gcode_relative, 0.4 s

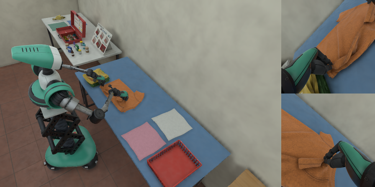R 593 -142 72, 13 1 -99, 99 2 13, 0, tips 14 40 125, 22 48 125, 7 52 126, -13 47 121, -27 49 109. L 506 173 48, 5 0 -100, -99 16 -5, 0, tips 14 -41 124, 22 -51 126, 2 -48 125, -12 -47 122, -28 -49 110. Base. Camera -50 -1226 1395, 44 56 -70, 83 -56 7

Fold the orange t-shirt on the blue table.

T1 G91 G1 X10.7 Y2.1 Z-22.3
T2 G91 G1 X5.0 Y0.1 Z-10.7
